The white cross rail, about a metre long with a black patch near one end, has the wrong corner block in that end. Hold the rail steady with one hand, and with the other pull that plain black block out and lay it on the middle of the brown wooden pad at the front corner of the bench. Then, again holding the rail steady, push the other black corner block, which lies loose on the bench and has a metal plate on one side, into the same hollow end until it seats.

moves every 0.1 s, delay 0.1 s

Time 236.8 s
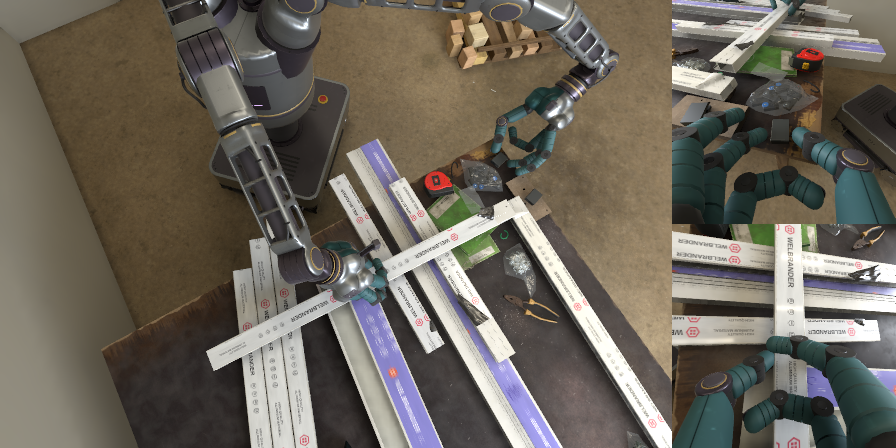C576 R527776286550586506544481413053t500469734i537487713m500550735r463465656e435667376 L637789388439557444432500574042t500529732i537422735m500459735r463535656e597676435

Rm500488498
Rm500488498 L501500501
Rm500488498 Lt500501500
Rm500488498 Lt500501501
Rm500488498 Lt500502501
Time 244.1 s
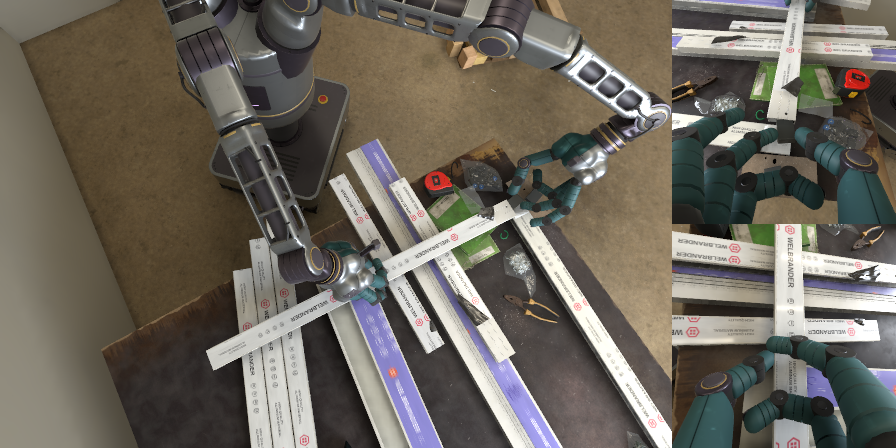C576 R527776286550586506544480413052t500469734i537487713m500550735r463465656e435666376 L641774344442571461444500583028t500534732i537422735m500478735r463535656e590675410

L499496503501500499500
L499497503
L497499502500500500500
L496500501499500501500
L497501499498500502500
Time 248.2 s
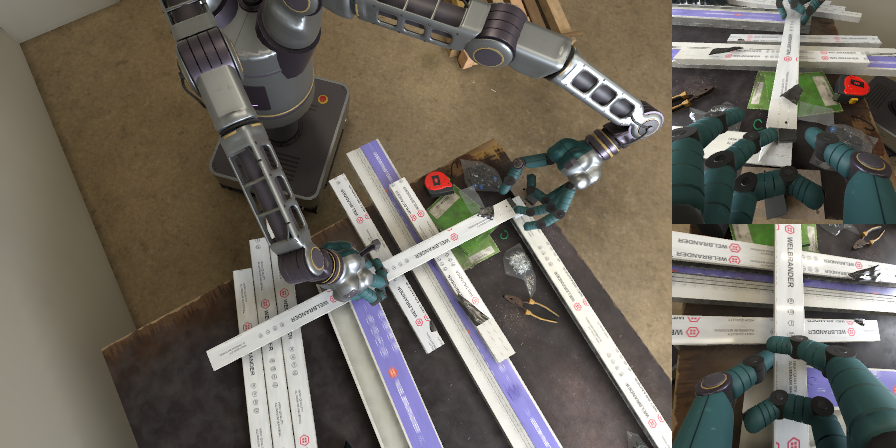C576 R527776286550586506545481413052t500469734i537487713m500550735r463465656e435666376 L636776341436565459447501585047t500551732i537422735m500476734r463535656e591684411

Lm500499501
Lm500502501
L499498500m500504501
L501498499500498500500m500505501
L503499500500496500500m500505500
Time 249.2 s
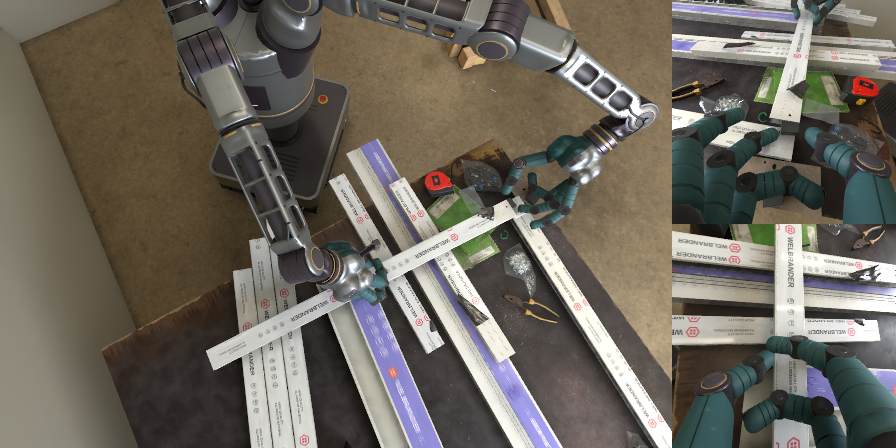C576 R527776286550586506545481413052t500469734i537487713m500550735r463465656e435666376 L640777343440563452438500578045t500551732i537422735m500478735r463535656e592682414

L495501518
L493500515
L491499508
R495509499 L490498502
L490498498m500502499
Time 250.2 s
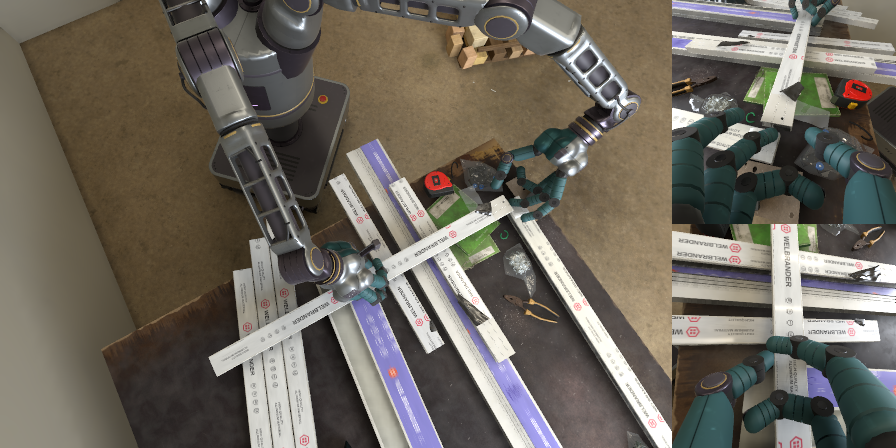C576 R527776286550586507545480413052t500469734i537487713m500550735r463465656e435666376 L633779347441563450435500576045t500551732i537422735m500478734r463535656e590666415

Lm500501499
L499498501m500500499
Lm500498500
Rt500485500m500511500 Lm500497501
Rt500488498m500513500 L499498500
R495509500t500489498m500514501 Lm500499501
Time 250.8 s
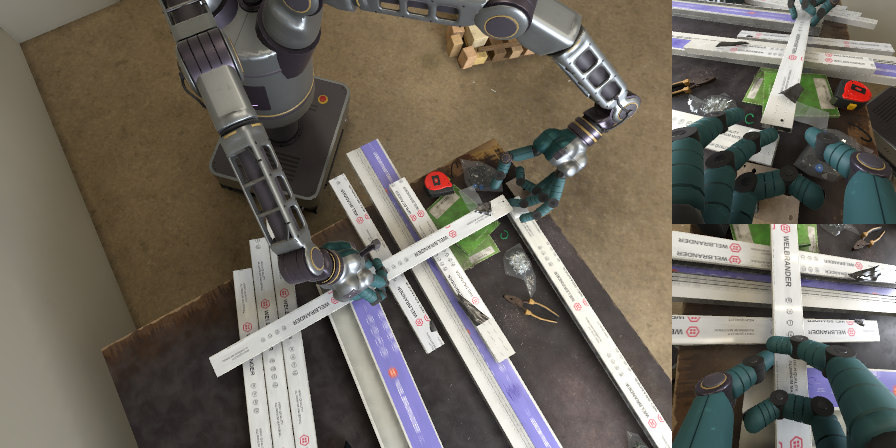C576 R527776286550586506545480413054t500469734i537487713m500550735r463465656e435666376 L633778347441563450435500576046t500551732i537422735m500477734r463535656e590666415

Rt500486499m500512500
Rt500480502m500504500 Lm500501500
Rt500474505m500499500
Rt500470505m500497500
Rt500470504
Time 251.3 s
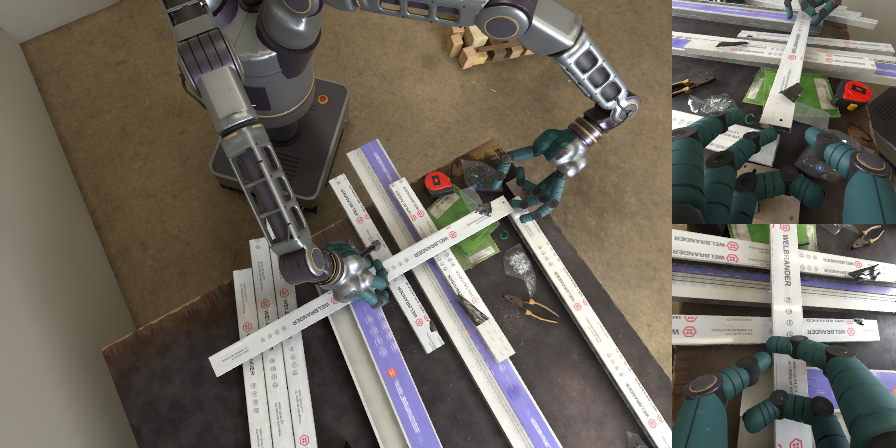C576 R527777286550586506544480413076t500461730i537487713m500565735r463465656e435666376 L633778347441563450435500576047t500551732i537422735m500476735r463535656e590666415

Rt500473503
Rt500483503
Rt500497503
Rt500502502
Rt500503501
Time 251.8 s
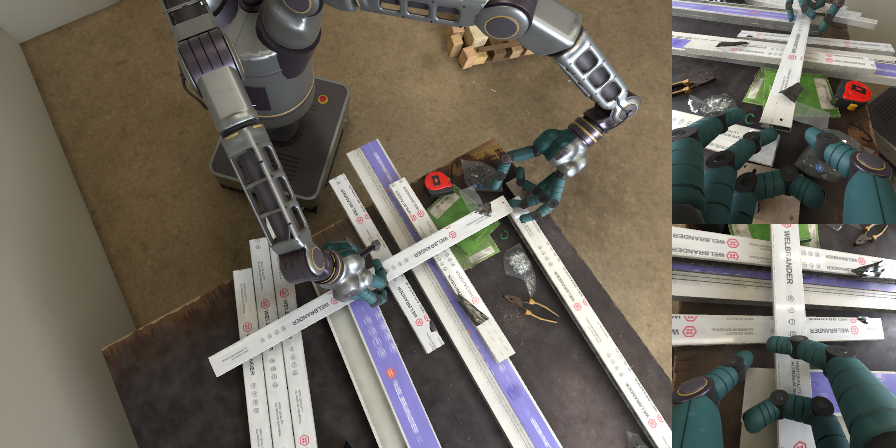C576 R526779287550586506544481412105t500430736i537487713m500563735r463465656e435666377 L633778347441563450435500576046t500551732i537422735m500477735r463535656e590666415

R498497499t500500501
R498491500t500498501 L505495505
R497482502t500498501e503494503 L512489511
R495470505t500498501e502483505 L514477518
R494461507t500498501e500477507 L510465523
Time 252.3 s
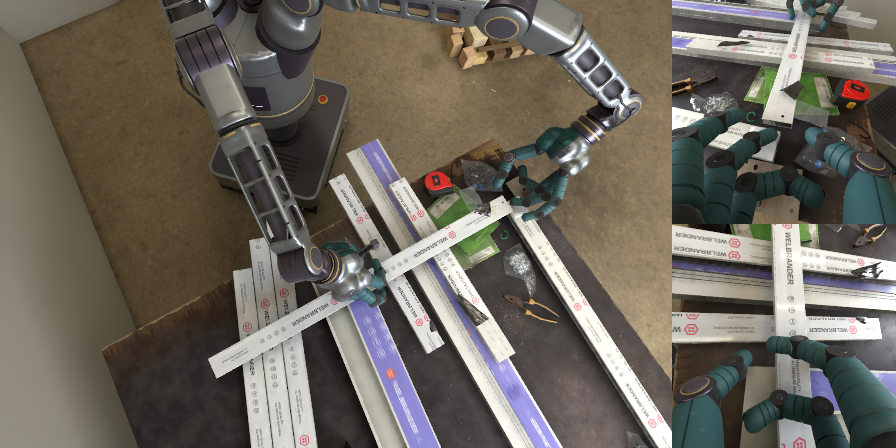C576 R525775286550586505544479413107t500428737i537487713m500563735r463465656e435659378 L636776350441563450436500576046t500551732i537422735m500477735r463535656e591666417

R492455508m500500499 L506458526
R490452508m500501500 L504458525
R490455507 L504466520
R491461506 L503475515
R493469504m500501500 L501485509
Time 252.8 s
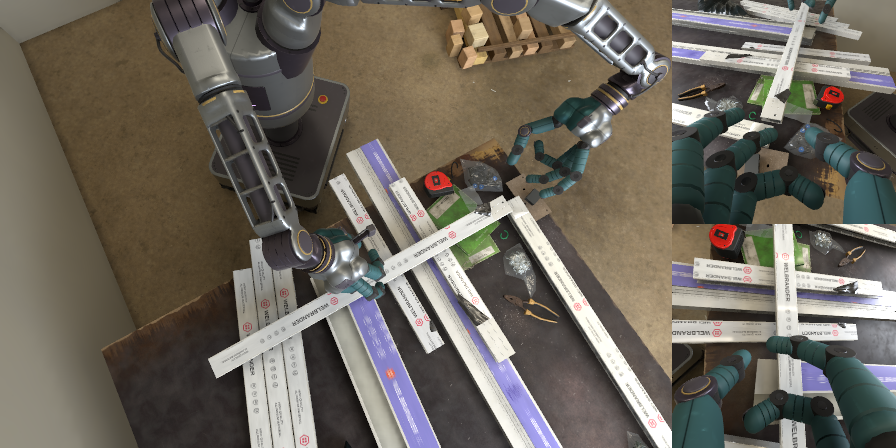C576 R521752289551586504544478413110t500426738i537487713m500564735r463465656e431641383 L640757361442563449435501576046t500551732i537422735m500477735r463535656e589654423

R494476503
R496485503 L499498501
hold
hold
hold
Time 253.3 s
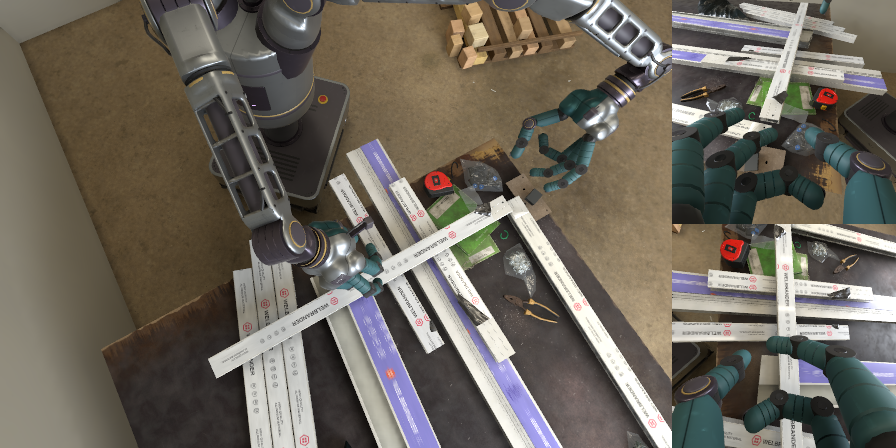C576 R519744290550586505545479413111t500426738i537487713m500565735r463465656e430638384 L640755363441563450435500576046t500551732i537422735m500477735r463535656e590654423

hold
hold
L499498501
hold
hold
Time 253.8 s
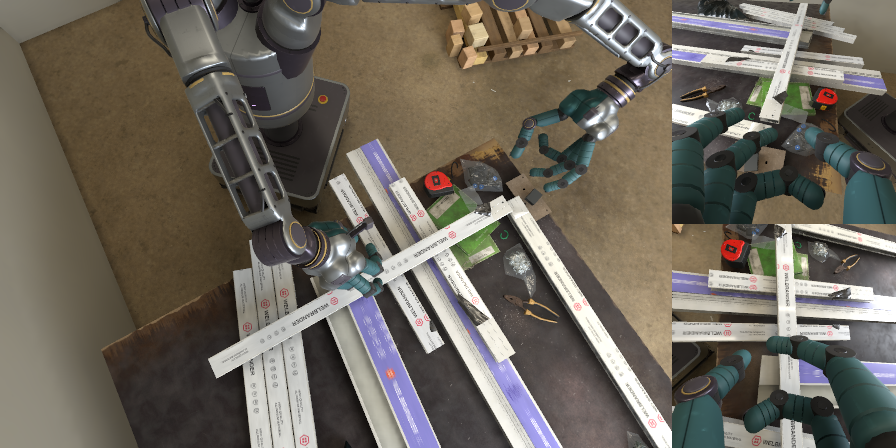C576 R519744290550586505545479413111t500426738i537487713m500565735r463465656e430638384 L640755363441563450435500576046t500551732i537422735m500477735r463535656e590654423

hold
hold
hold
hold
hold
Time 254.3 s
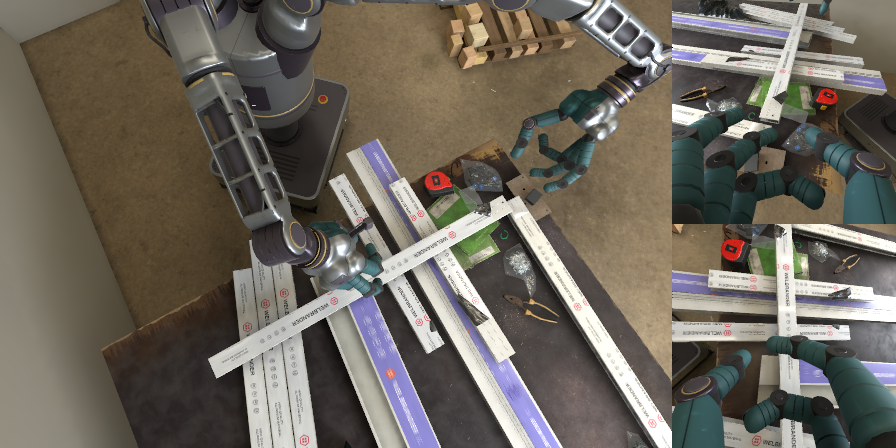C576 R519744290550586505545479413111t500426738i537487713m500565735r463465656e430638384 L640755363441563450435500576046t500551732i537422735m500477735r463535656e590654423

done
